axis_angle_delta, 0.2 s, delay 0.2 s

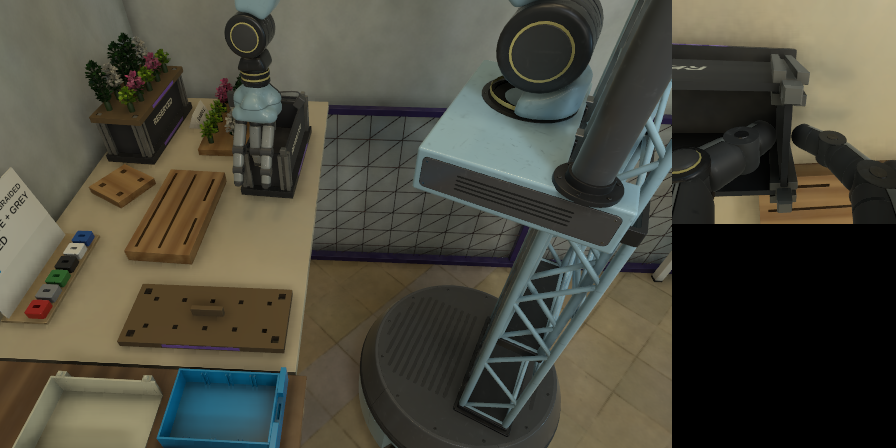R 570 122 911, -3 8 -100, -38 92 8, 13, tips 0 -19 175, 30 102 173, 0 17 177, -30 103 173. Base. Camera 10 777 1521, 35 -62 -70, -87 -49 0

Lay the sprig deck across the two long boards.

position: -0.1 0.2 2.8; rotation: 0.00 0.02 -1.00 1.5; gripper: 2.2; thumb: 0.0 -0.5 0.1; index: 0.0 2.2 -1.5; middle: 0.0 0.5 0.1; ring: 0.0 2.1 -1.5
base: 0.0 0.0 0.0
